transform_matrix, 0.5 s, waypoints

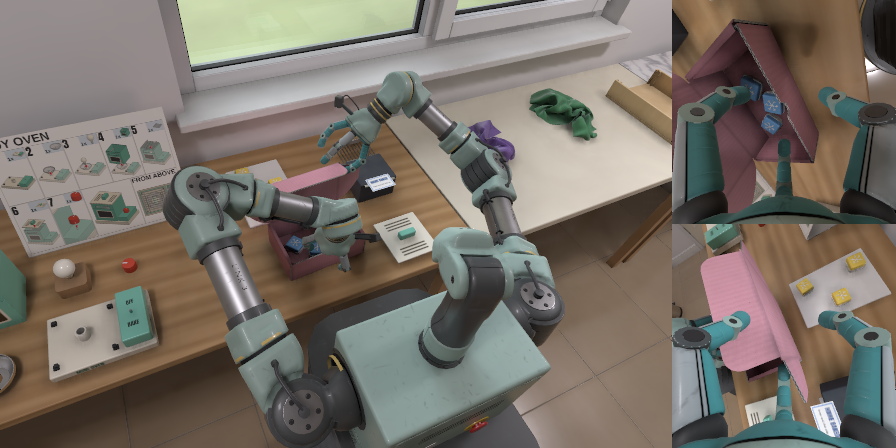R 607 -81 228, 3 71 -71, 60 -58 -55, 87, tips 0 -51 147, 44 26 147, -45 26 147. L 430 -14 96, 34 -13 -93, -94 -11 -33, 86, tips 0 51 146, 44 -25 147, -45 -25 147. Base. Camera -146 282 975, 56 -29 -77, -40 -92 6
right matrix: 0.800 0.600 0.028 0.607 0.408 -0.577 0.708 -0.081 0.441 -0.554 -0.706 0.228; gripper: 0.087; thumb: 0.000 -0.051 0.147; index: 0.044 0.026 0.147; middle: -0.045 0.026 0.147
left matrix: 0.064 -0.937 0.343 0.430 -0.985 -0.114 -0.127 -0.014 0.159 -0.329 -0.931 0.096; gripper: 0.086; thumb: 0.000 0.051 0.146; index: 0.044 -0.025 0.147; middle: -0.045 -0.025 0.147
base: 0.000 0.000 0.000

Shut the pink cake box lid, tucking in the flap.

right matrix: 0.801 0.598 0.027 0.607 0.406 -0.576 0.709 -0.080 0.440 -0.557 -0.705 0.230; index: 0.045 0.026 0.146
left matrix: 0.455 -0.864 0.216 0.447 -0.773 -0.504 -0.385 0.116 0.442 0.009 -0.897 0.199; index: 0.045 -0.025 0.147
